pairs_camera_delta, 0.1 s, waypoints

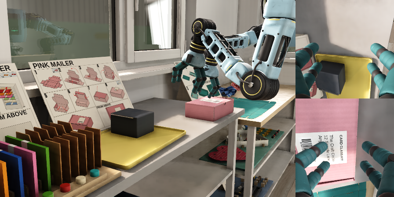R 264 -28 1447, -15 94 30, -78 -30 55, 53, tips 19 -34 131, 19 35 131, -19 35 131, -19 -34 131. L 150 -56 1211, -24 90 37, 75 41 -51, 80, tips 19 48 131, 19 -48 131, -19 -48 131, -19 48 131. Base. Camera 344, 0 -98 -19

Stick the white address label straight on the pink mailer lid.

R: position x=+1 y=-8 z=-2 rotation rx=+0.2 ry=+0.0 rz=+0.1 grip=-1 thumb thumb_x=+0 thumb_y=+1 thumb_z=+0 index index_x=+0 index_y=-1 index_z=-1 middle middle_x=+0 middle_y=-1 middle_z=-1 ring ring_x=+0 ring_y=-1 ring_z=+0 | L: position x=+1 y=-1 z=-1 rotation rx=+0.2 ry=-0.3 rz=+0.2 grip=-1 thumb thumb_x=+0 thumb_y=-1 thumb_z=+0 index index_x=+0 index_y=+1 index_z=+0 middle middle_x=+0 middle_y=+0 middle_z=+0 ring ring_x=+0 ring_y=+0 ring_z=+0 | base forward=+0 left=-1 turn_left=+0.0
